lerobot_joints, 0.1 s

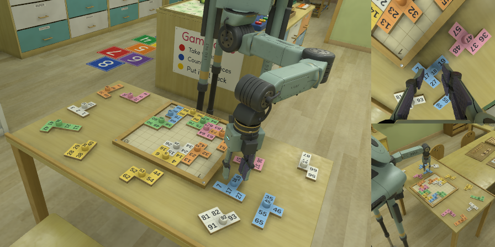R joints -59 93 86 87 86 94 118, 772 146 53, -1 -1 -100, -54 84 0, 40. Torso joints 551. Base. Camera 1390 178 603, -79 -24 -56, -34 94 8
{"j1.pos": -58.8, "j2.pos": 93.3, "j3.pos": 86.1, "j4.pos": 87.4, "j5.pos": 86.3, "j6.pos": 94.1, "j7.pos": 118.5, "grip.pos": 33, "t1.pos": 550.6, "forward.pos": 0.0, "left.pos": 0.0, "turn_left.pos": 0.0}

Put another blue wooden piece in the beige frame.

{"j1.pos": -58.9, "j2.pos": 93.0, "j3.pos": 86.6, "j4.pos": 87.0, "j5.pos": 87.1, "j6.pos": 93.5, "j7.pos": 120.4, "grip.pos": 33, "t1.pos": 550.6, "forward.pos": 0.0, "left.pos": 0.1, "turn_left.pos": 0.0}
